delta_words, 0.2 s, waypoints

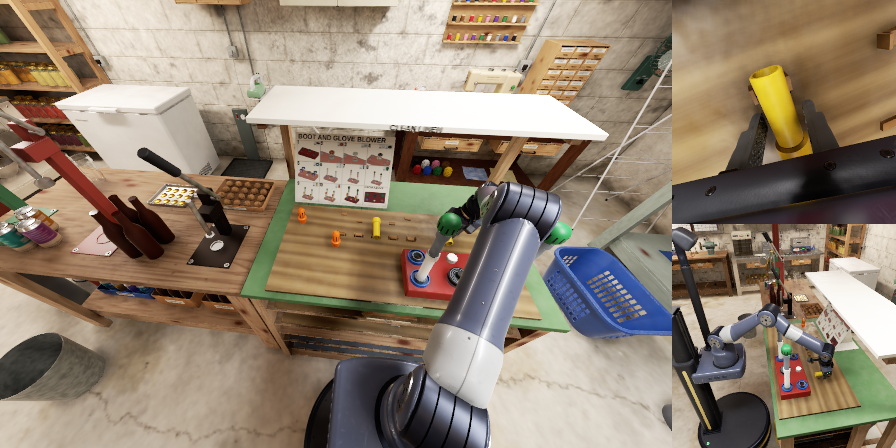R 428 671 569, -23 97 12, -96 -24 12, 39. Base. Camera 703, 0 73 68, 100 0 0

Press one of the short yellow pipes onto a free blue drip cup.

R up 1 tipaway 0 B500500500
